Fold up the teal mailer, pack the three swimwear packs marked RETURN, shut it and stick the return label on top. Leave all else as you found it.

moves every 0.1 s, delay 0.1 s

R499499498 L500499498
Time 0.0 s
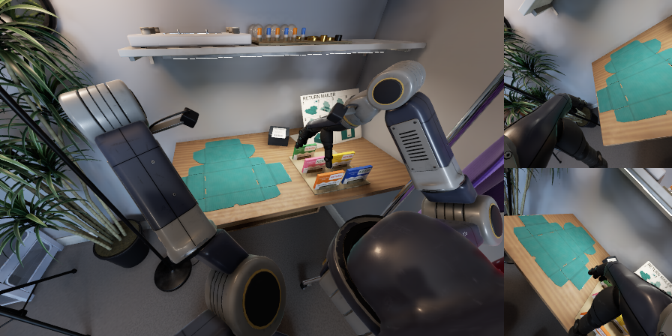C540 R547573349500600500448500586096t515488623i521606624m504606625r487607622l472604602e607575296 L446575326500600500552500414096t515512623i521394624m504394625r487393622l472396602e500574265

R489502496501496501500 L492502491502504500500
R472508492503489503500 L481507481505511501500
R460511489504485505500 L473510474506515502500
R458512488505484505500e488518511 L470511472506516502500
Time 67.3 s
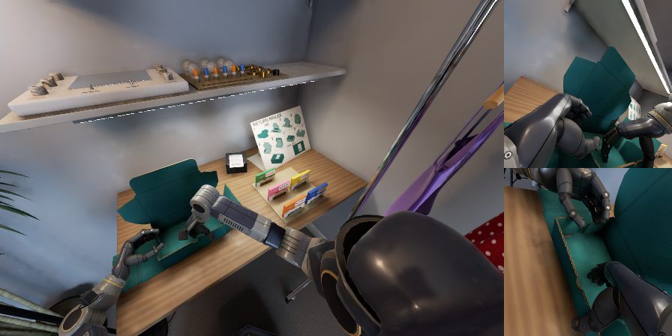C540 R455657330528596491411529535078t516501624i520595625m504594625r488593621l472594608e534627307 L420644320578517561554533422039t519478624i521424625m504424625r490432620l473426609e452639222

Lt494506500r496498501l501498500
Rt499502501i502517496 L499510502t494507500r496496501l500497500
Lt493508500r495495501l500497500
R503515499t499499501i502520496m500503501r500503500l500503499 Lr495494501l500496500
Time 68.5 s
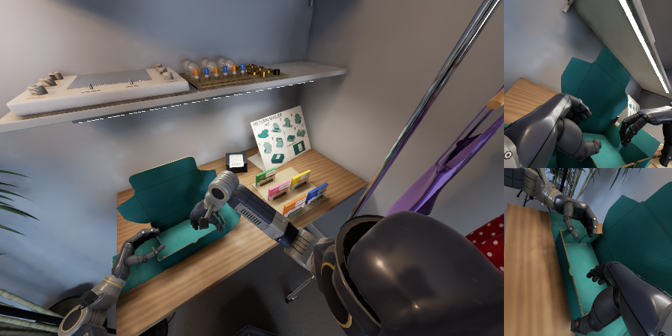C540 R462642331515599497404515524084t515498624i521597626m504596625r488597621l472597606e542628305 L421643320578517560553533422044t517483624i521424625m504424625r488425622l473421609e452639221

R524481531502486513500 Lt490504499l500501500
R523482532502486513500 Lt490503499r494495501
R524486533502486512500
R525491533502486512500e515491509 Ll500502500
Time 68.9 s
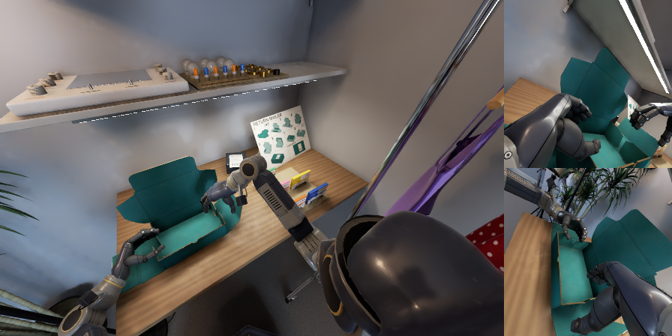C540 R473631345492600502400492500083t515498624i521596625m504596625r488597621l472597606e549627306 L420643320578517560553533422044t516483624i521424625m504424625r488423621l473420609e452639221

R527498533503486512500
R528503535503486511500 Lr494496501
R528506535503485511500 Ll500502500
R528508535504485511500 Lt491504499
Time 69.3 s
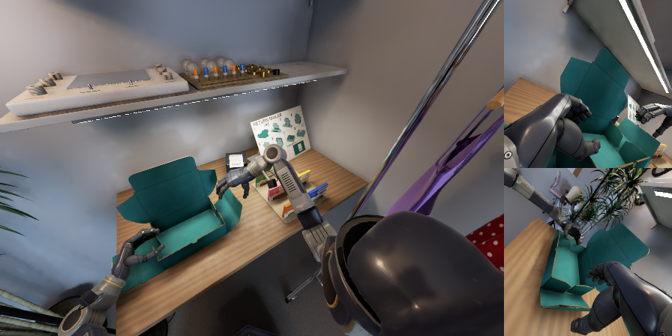C540 R484629357476597502405476481083t515498624i521596625m504596625r488597621l472597606e554623310 L420643320578517560553533422043t515482624i521424625m504424625r488423622l472421609e452639221

R528510535505485511500 L498514500498500498500
R526509534504486511500
R516506522503491507500 Lr494497500
hold
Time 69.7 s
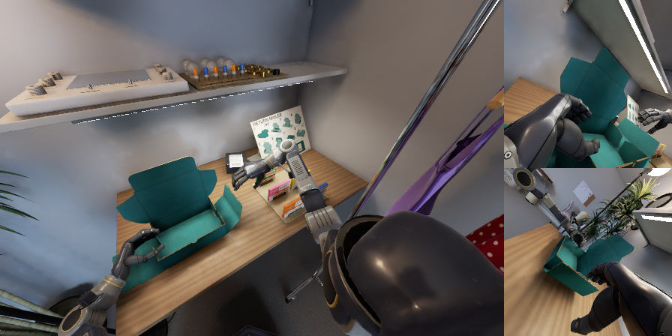C540 R497632374457590499419461457083t515498624i521596625m504596625r488597621l472597606e556614319 L420643320578516560553533422043t515482624i521424625m504424625r488423622l472422609e452639221

R499501501
R498501500
hold
Ll501500500
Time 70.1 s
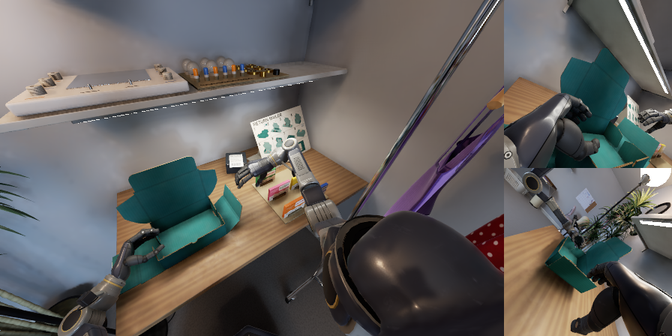C540 R499632376455589500421460454083t515498624i521596625m504596625r488597621l472597606e556612320 L420643320578516560553533422042t515482624i521424625m504424625r488424622l472423609e452639221

R499502500t500504500i500496500m500497500r500496500l500498501
R498511500499499501500t500505500i500495500m500495500r500495500l500497501 L498515501496500497500l501499500
R498522499499499502500t500505500i500495500m500495500r500494500l500497501 L498515501494500496500t492505500
R498528499499499502500t500501500i500499500m500499500r500496500l500497501 L498515501494499496500r494496500
